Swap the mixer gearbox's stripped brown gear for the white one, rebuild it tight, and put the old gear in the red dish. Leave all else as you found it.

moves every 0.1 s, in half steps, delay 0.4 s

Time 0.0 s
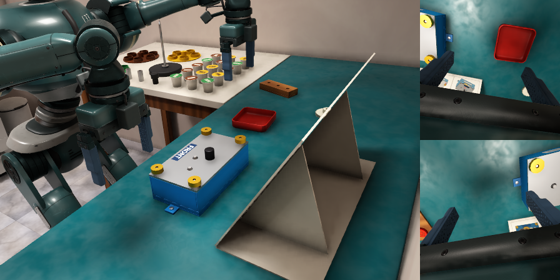C530 R457583383500600499555500583110e383538373 L516575478500600500554500584110e499531550

hold
R500494500 L500494500
R500480500e500482500 L500480500e500482500
R500462500e500464500 L500462500e500464500
R500454500e500454500 L500454500e500454500
R500456500e500456500 L500456500e500456500
R500464500e500458500 L500464500e500458500
R500478500e500474500 L500478500e500474500
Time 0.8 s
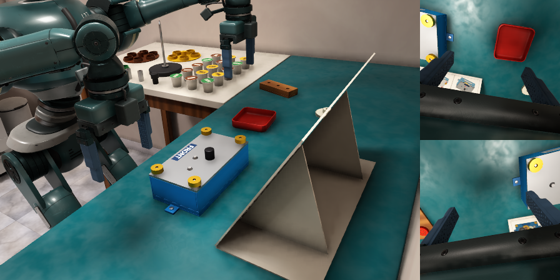C530 R457580383500600499555500583110e383537373 L517572478500600500554500584110e499529550

hold
hold
R500500500 L500500500
hold
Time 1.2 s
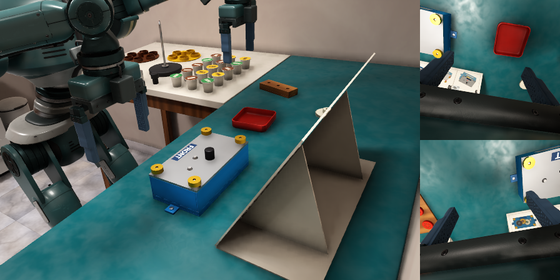C530 R457571383501600499555500583110e383527373 L516563478500600500554500584110e499520550

hold
R492496509499496498500 L487498504498510499500
R479490521499488496500 L464494512493524496500
R461482538498482494500 L436490525490534495500
R446474553498482492500 L414486535490538495500
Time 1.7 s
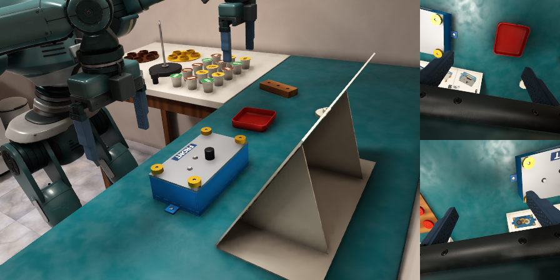C530 R457571383500600499555500583110e383526373 L516563478500600500554500584110e499519550

R436470560498482494500 L403484538491538492500
R431470564498482494500 L405486538491536492500e484496552
R435472562498482494500 L421488529491536492500e485496544
R441474556498482494500 L443492520493536491500e488498532
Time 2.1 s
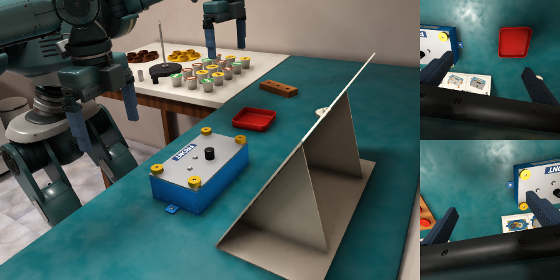C530 R451568389504600498547500588110e379526372 L507562482503600494569502572110e498519556

R453478545498482494500 L468496511496528495500
R468484532498482494500 L487498504
R483492520499486496500
R494496508 L500500500500500500500
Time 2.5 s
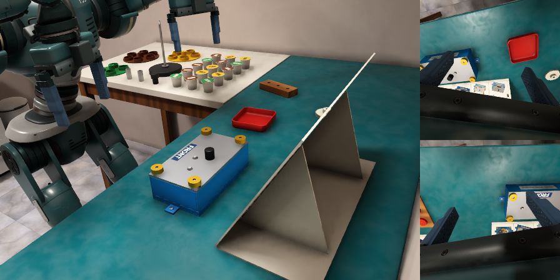C530 R437562403510599497535500594110e368524370 L488559489507599486586501551110e495519568

hold
hold
hold
B505499500
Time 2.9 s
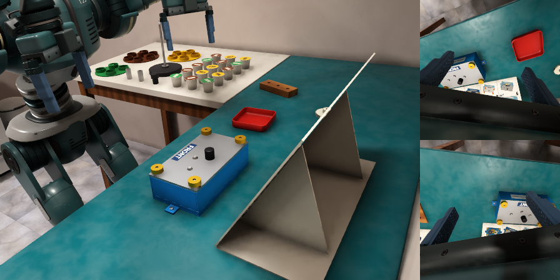C530 R431559409514599497524500597110e363523370 L485559490507599485590500543110e494519570

B517496500
B532492500
B545489501
B552488501
B553488501
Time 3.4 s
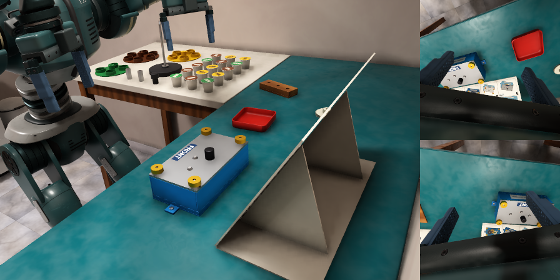C530 R431559409514599497524500597110e364523370 L486558489508598484590500543110e495519570

B547489501
B536492501
B520495500
hold
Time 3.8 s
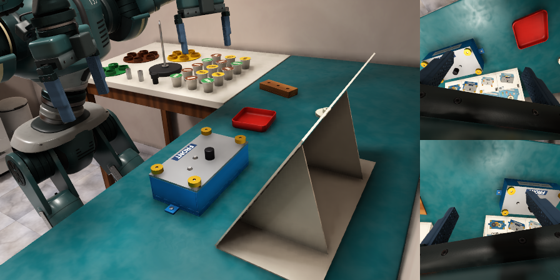C530 R444559396514599497524500597110e376523357 L498558476508598485590500543110e507519557

hold
hold
hold
hold
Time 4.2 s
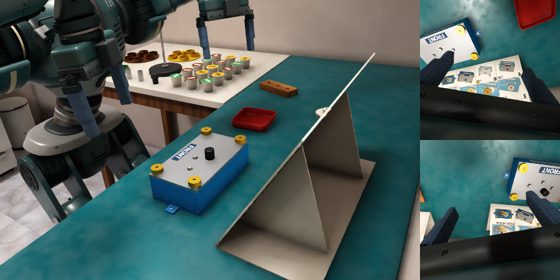C530 R456559383513599497524500597110e388523345 L510559464507599485590500543110e518519545

hold
L500500500
hold
hold
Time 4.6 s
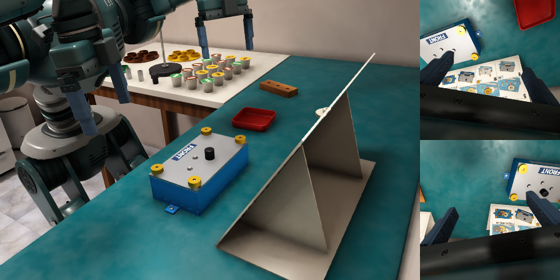C530 R455559384513599497524500597110e387523345 L509559465508599485590500543110e517519546

hold
R505510503506546500460 L495518497502492501460
R512522505511590501460 L490540493504484505460
R520536505513608502460 L485564485504480507460
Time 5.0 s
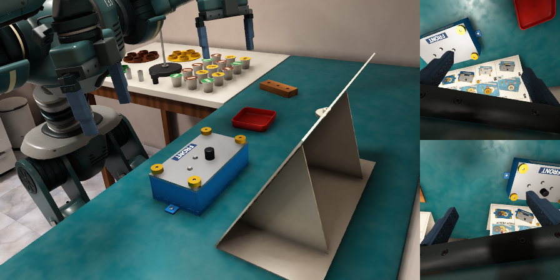C530 R455559384514599497524500597110e387523345 L509559465508599485590500543110e518519546

R525544507513610502460e525504501 L482582482504480505460
R530554510513610501460e530506502 L479592479505480505460
R534558511511610501460e536512502 L477592479505480505460
R534562511511610501467e538516504 L478586481504480505500
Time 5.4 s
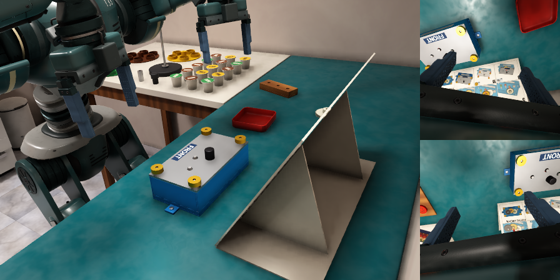C530 R456561385512599497554496584100e389524345 L508563464507599486588501548098e518520544

R534562511511612501500e539516505 L480574483504480505500
R534560511509612502500e539518505 L482552482504480505500
R532560512509610502500e540520507 L480532481505480503500
R530554510507610502500e535520507 L471516471505480503500
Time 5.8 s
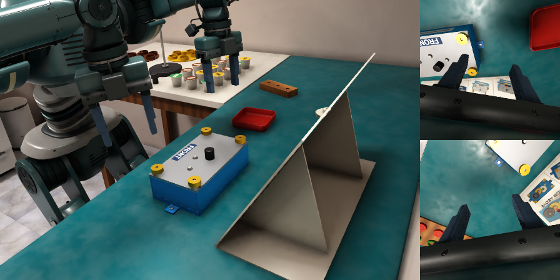C530 R463572386510600498598491518064e396525346 L504581460505600491579502561062e522526537

R526546509507610502500e531518508 L460506462505480505500
R523534508507612502500e527510509 L463506465505480505500
R521524507505612503500 L474508474505480503500
R530510510503610503500 L486506487502488501500
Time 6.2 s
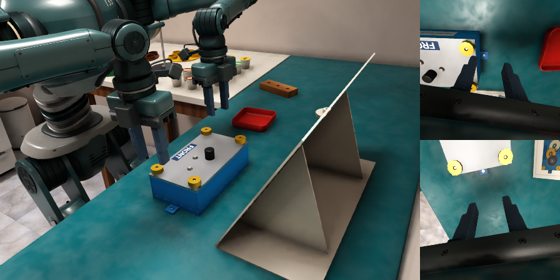C530 R470585389507600498580494440040e405529347 L500594456503600495569502572040e524530528

R537504512503610503500
R541502513503610503500
R541504511503612503500
R530506510501612504500
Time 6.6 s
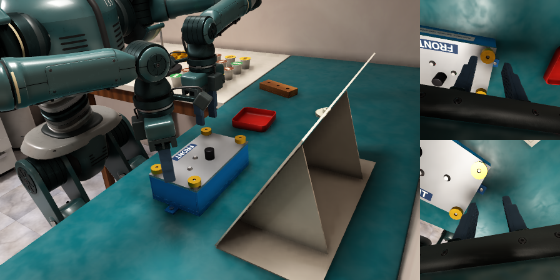C530 R475593390504600499510499401040e411532349 L493595449500600500557500582040e525531516

R519506507501604504500e522496512
R509504504501564502500
R504500501500524500500
hold
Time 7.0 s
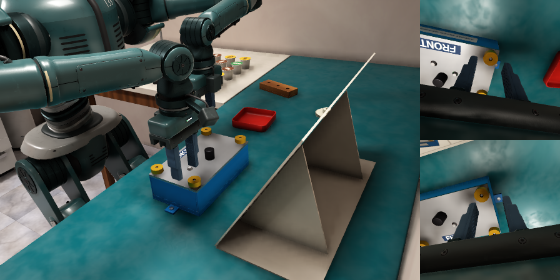C530 R484594393501600500434501425040e420533353 L492596448500600500556500583040e525531515

R500500500
R500504500500498500493 L500502500500500500493
R499520502 L502520499
R499536502 L502538501
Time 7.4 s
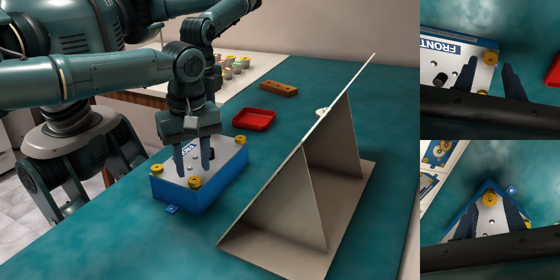C530 R486595394500600500406500465040e423533354 L492596448500600500556500583040e525531515

R499540502 L502540499
R501532502 L500530500
R500516500 L500516500
L500506500
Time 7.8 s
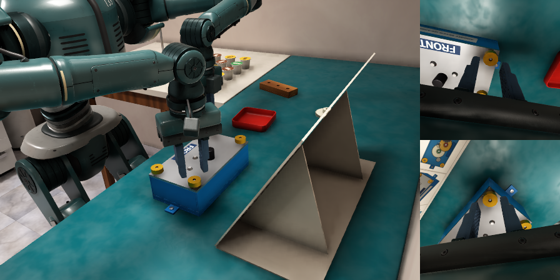C530 R486597394500600500406500465033e423534354 L492597448500600500556500583033e525532515

hold
R500500500
R500500500500496500467 L500500500500496500466
R500500500500478500500 L500500500500476500500
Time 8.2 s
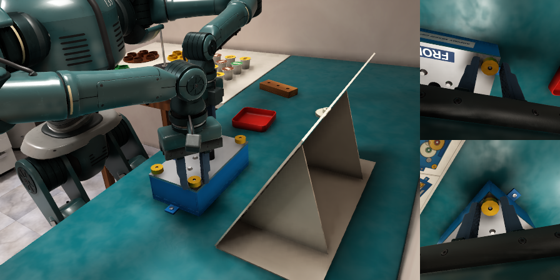C530 R486603394500600500406500465033e424537355 L492604449500600500556500583033e525535515

R500500500500454500500 L500500500500452500500e499496498
R500500500500422500500 L500500500500424500500
R500500500499398498500 L500498500500400500500
R500500500501390498500 L500498500500390500500
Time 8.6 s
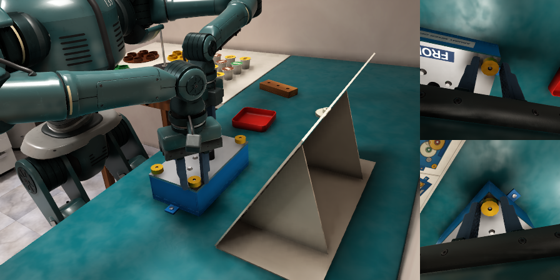C530 R486603394500600500408500462028e424537354 L492604449500600500553500585029e525535515

R500500500502388499500 L499498498500388500500
R500500500502388499500 L499498498500388500500e502502499
R500500500504388499500 L499498498500388500500
R500500500504388499500e499496498 L499498498500388500500
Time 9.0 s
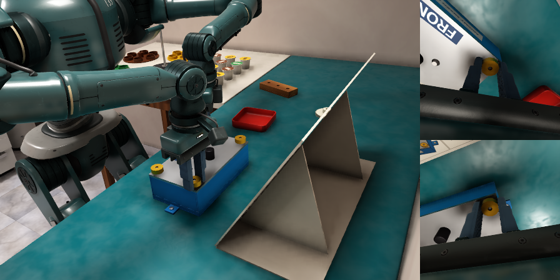C530 R486603394500600500446499416026e424537355 L492604449500600500496500600025e525536515

R500500500504388499500 L499498498500388500500
R500500500502388499500 L499498498500388500500e499504498
R500500500502386499500 L499498498500388500500
R500500500502386499500 L501498498500388500500
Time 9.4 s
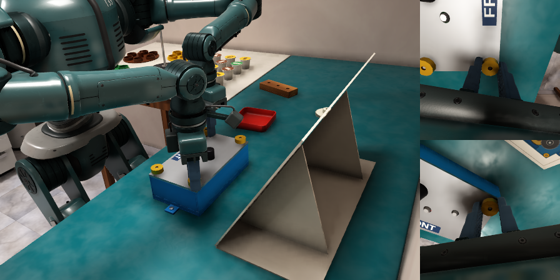C530 R486603394500600499535499406026e424537355 L492604449500600500417500556025e525537515

R500500500504388499500 L501498498500388500500e500502500
R500500500502388499500 L501498498500388500500
R500500500502388499500 L501498498500388500500
R500500500502388499500e499496498 L501498498500388500500
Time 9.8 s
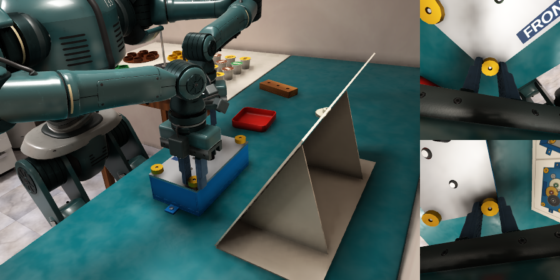C530 R486603394500600499589500454026e424537355 L492604449500600500401500487025e525538515

R500500500502388499500 L501498498500388500500
R500500500502386499500 L501498498500388500500e501502502
R500500500502386499500 L501498498500388500500
R500500500502388499500 L502498499500388500500
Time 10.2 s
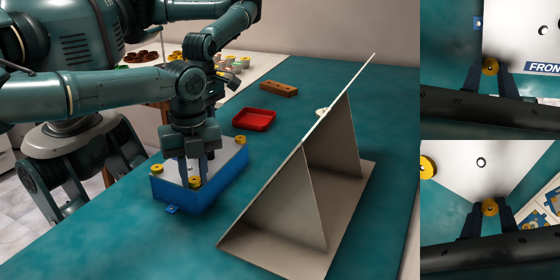C530 R486603394500600500594500534026e424537354 L492604449500600500442500418025e525540515

R500500500501392498500 L502498499500390500500
R500500500504410499500 L502498499500410500500
R500500500502438499510 L502498499500440500510e500498500
R500500500502488499508e499496498 L502498499500488500508
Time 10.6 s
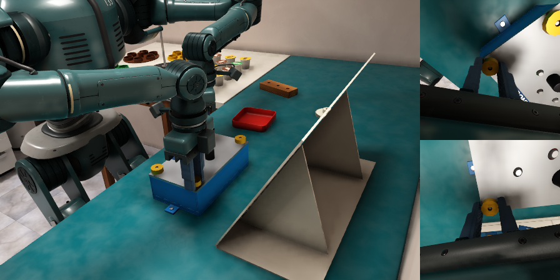C530 R486603394499600499537501593026e424536355 L492604449500600500521500402025e525541515

R500500500502536499500 L502498499500536500500
R500500500500576500500 L500500500500576500500
R500500500501600502500 L500500500500600500500
R500500500501610502500 L498500501500610500500
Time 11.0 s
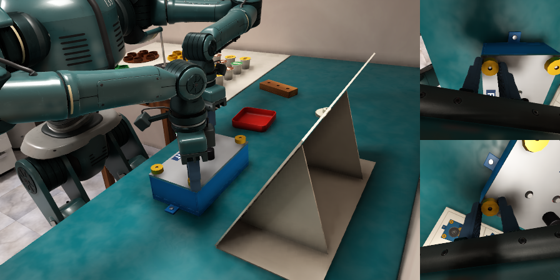C530 R486603394500600499482501598033e424537355 L492604448500600500570500428030e525542516

R500500500498612501500e502494499 L500502500500612500500e502486499
R498500501498612501500 L500500500500612500500
R499500502500612500500 L500500500499612498500
R500500500501614502500 L500500500500614500500
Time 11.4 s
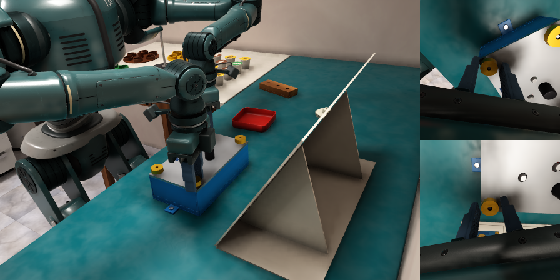C530 R486603394500600500540500592034e424537354 L492604448500600500518500402033e525541516

R502500499501614502500 L500500500500612500500
R500500500498612501500 L500500500500612500500
R500500500498612501500 L500500500500612500500e502488499
R500500500498612501500e500494500 L500500500500612500500
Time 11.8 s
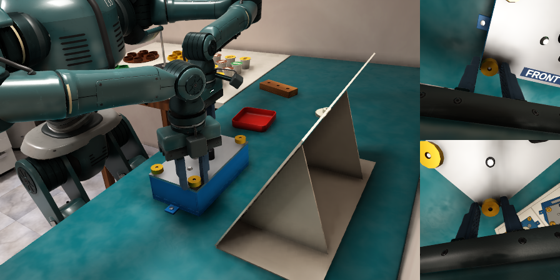C530 R486603394500600500595500532034e424536354 L492604449500600500439500421033e525539515

R500500500500612500500 L500500500500612500500
R500498500500612500500 L500500500498612501500
R500500500501612502500 L501500502500612500500
R500500500499612502500 L500500500500614500500
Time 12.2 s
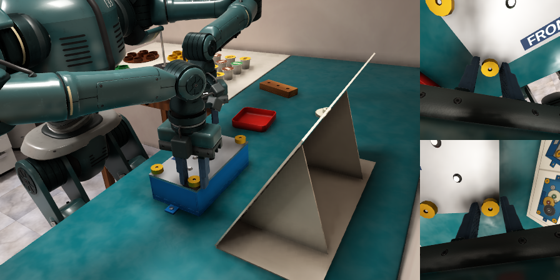C530 R486603394500600500582500442034e424537354 L492604449500600500400500502033e525537515

R500502500499612502500 L500500500500614500500
R500500500498612501500e499496498 L500500500500612500500
R500500500498612501500 L500500500500612500500
R500500500498612501500 L500500500500612500500e499490496
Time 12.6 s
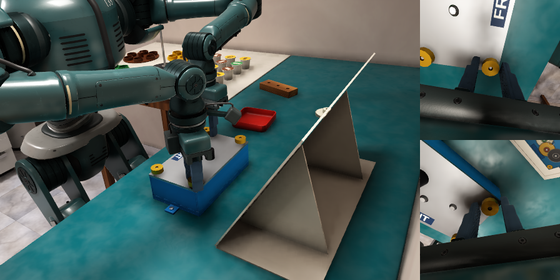C530 R486603394500600500512500401034e424537354 L492604449500600500434500575033e525537515

R500500500500610500500 L500500500500608500500
R500500500500590500500 L500500500500590500500
R500500500501560502487 L500500500500560500488
R500500500500512500500 L500500500500512500500
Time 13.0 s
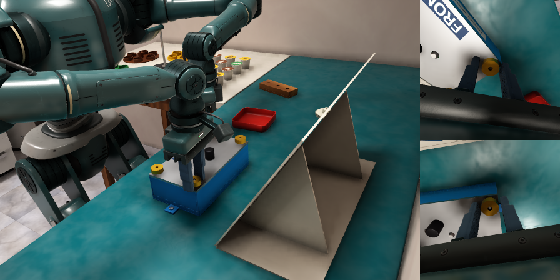C530 R486603394500600500443500418034e424537354 L492604449500600500501500600033e525536515

R500500500500464500500 L500500500500464500500
R500500500500424500500e502494499 L500500500500424500500
R500500500502400499500 L500500500500400500500
R500500500502390499500 L500500500500390500500e500500500
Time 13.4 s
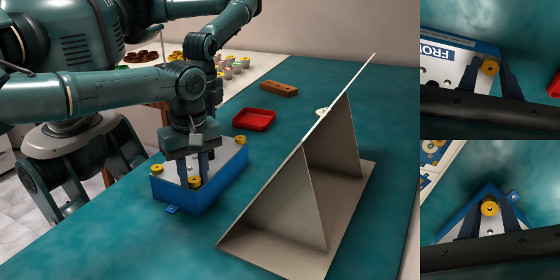C530 R486603394500600500408500460027e424537354 L492604449500600500554500584029e525535515

R500500500501388498500 L500500500500388500500
R500500500501388498500 L499500498500388500500
R500500500501388498500 L499500498500386500500
R500500500502386499500 L499500498500386500500e501502498
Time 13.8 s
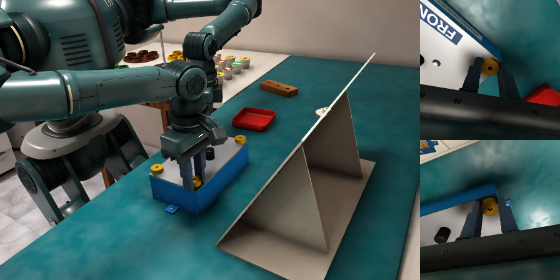C530 R486603394499600500446500416026e424537355 L492604449500600500498500600026e525536515

R500500500502386499500e499498498 L499500498500388500500
R500500500502388499500 L499500498500388500500
R500500500502388499500 L499500498500388500500
R500500500502388499500 L501500498500386500500
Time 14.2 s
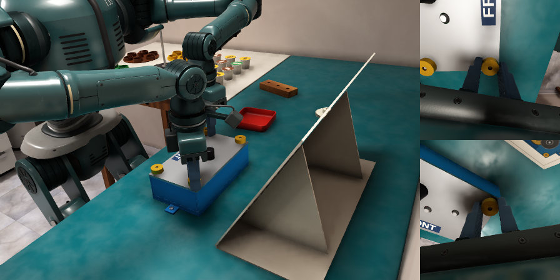C530 R486603394500600499525499403026e424537355 L492604449500600500424500565026e525537515

R500500500502388499500 L501500498498386501500
R500500500502386499500e502492499 L501500498498388501500e501500504
R500500500502386499500 L501500498500388500500
R500500500502388499500 L501498498500388500500
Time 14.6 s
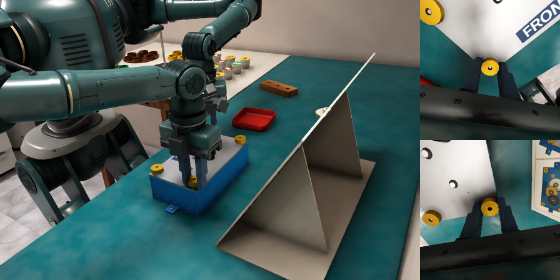C530 R486603394500600499589500454026e424537355 L492604449500600500401500489026e525538515

R500500500502388499500 L501498498500386500500
R500500500502388499500 L501498498500386500500
R500500500502388499500 L501498498500388500500
R500500500502388499500 L502498499500388500500e501500504
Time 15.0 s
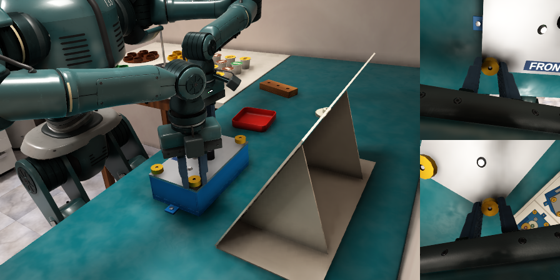C530 R486603394500600500590500544026e424536355 L492604449500600500450500413026e525539515

R500500500502390499500e500496500 L502498499500390500500
R500500500502410499500 L502498499500410500500
R500500500502436499500 L502498499500436500500
R500500500502466499500 L502498499500464500500
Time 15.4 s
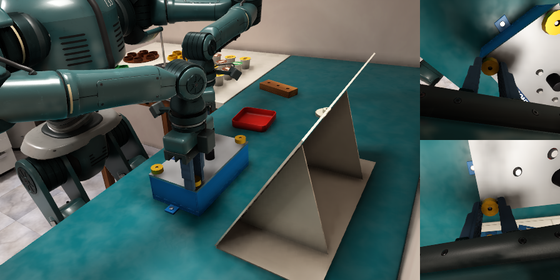C530 R486603394500600500538500593026e424537355 L492604449500600500521500402026e525541516

R500500500502488499500
hold
hold
R500500500500522500510 L502498499500524500510
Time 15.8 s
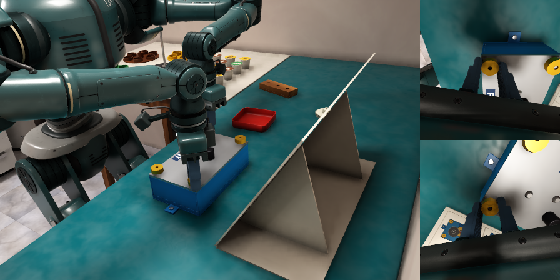C530 R486603394500600499480500598026e424536355 L492604449500600500572500430026e525541516

R500500500500548500508 L502500499500550500508
R500500500500576500500 L500500500500580500500
R498500501500598500500 L499500502500602500500
R498500501500606500500 L498500501500610500500
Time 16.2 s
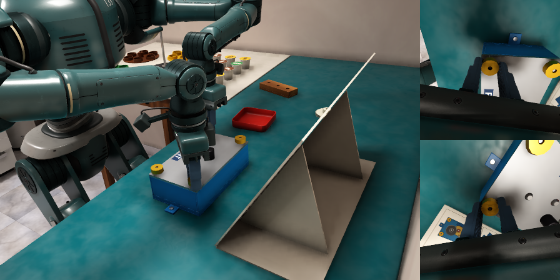C530 R486603394500600500479500598026e424536355 L492604449500600500572500431026e525541516

R500500500501608502500e499498498 L500500500500612500500
R502500499501608502500 L500500500499612498500
R500500500498610501500 L500500500499612498500e501486498
R499500502498610501500e502496501 L500500500500612500500
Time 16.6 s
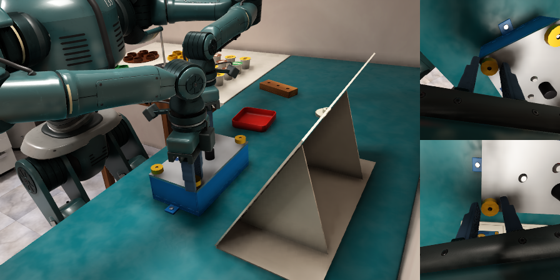C530 R486603394500600500539500592034e424537354 L492603449500600500518500402034e525541516

R500498500500608500500 L500500500500612500500
R502498499500608500500 L500500500500614500500
R500504500501610502500 L498502501500614500500
R500500500499608502500 L502498499500612500500
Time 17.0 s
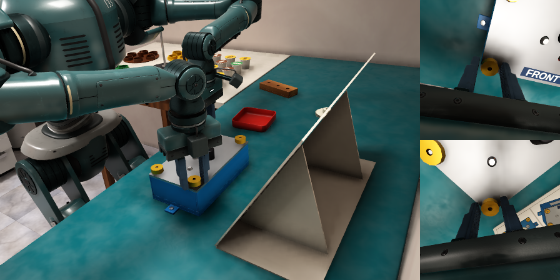C530 R486603394500600500593500536034e424537354 L492604449500600500440500420034e525539515

R500500500499608502500 L500500500500612500500
R500500500498608501500 L500500500500612500500
R500500500498610501500e499496498 L500500500500612500500
R500500500500610500500 L500500500500612500500
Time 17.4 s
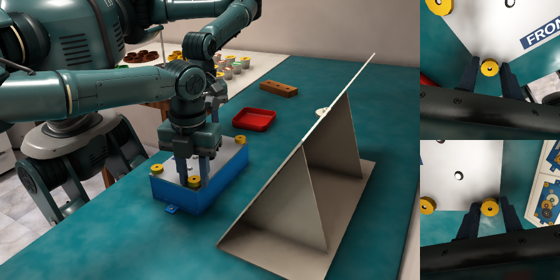C530 R486603394500600500590500457034e424537354 L492603449500600500400500492034e525538515

R500500500500608500500 L500500500500612500500
R500500500498608501500 L500500500500612500500e500488500
R500500500499608502500 L500500500500612500500
R500500500499608502500 L500500500500612500500
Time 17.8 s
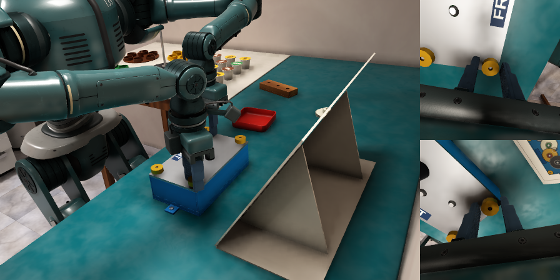C530 R486603394500600500532500405034e424537355 L492603449500600500427500568034e525537515

R500500500498610501500e499498498 L500500500500612500500
R500500500498610501500 L500500500500612500500
R500500500500608500500 L500500500500614500500
R500500500500608500500 L500500500500612500500e499490498
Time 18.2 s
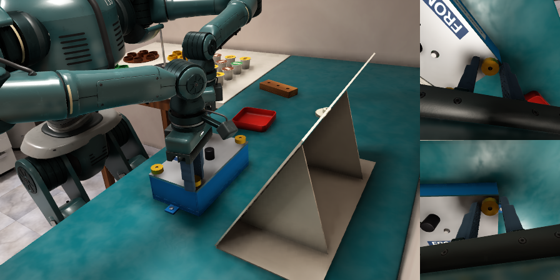C530 R486603394499600500454500411034e424537354 L492603449500600500501500600034e525535515

R500500500498608501500e499496498 L500500500500612500500
R500500500499610502500 L500500500500612500500
R501500502501606502500 L500500500500608500500
R500500500500586500500 L500500500500590500500
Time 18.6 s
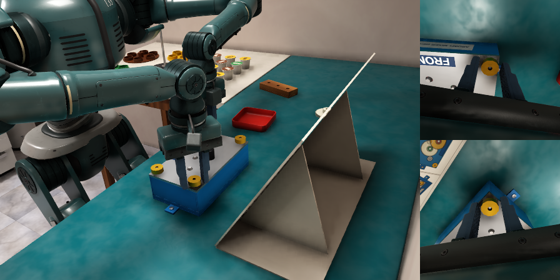C530 R486603394500600500404500472034e424537354 L492604449500600500575500567034e525535515

R500500500500558500488 L500500500500562500487
R500500500500510500500 L500500500500512500500
R500500500500464500500 L500500500500464500500
R500500500500424500500 L502500499500424500500
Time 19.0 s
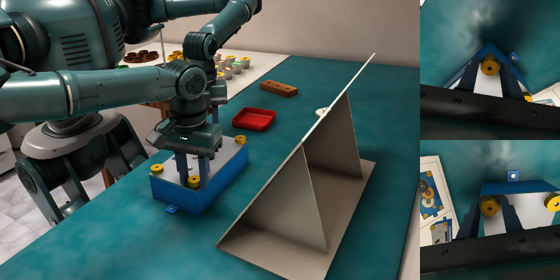C530 R486603394500600500412500547034e424537354 L492604449500600500600500493034e525534514

R500500500500400500500e502494499 L502500499500400500500e500496500
R500500500502390499500 L500500500500388500500
R500500500502388499500 L500500500500386500500
R500500500501388498500 L500500500500388500500
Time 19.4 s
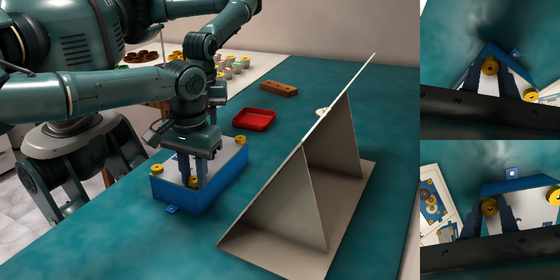C530 R486603394500600500407500536026e424537354 L492604449500600500600500504026e525534515

R500500500501386498500 L500500500500388500500
R500500500501386498500e499496498 L500500500500388500500
R500500500502388499500 L500500500500388500500e500500500
R500500500502388499500 L500500500500388500500
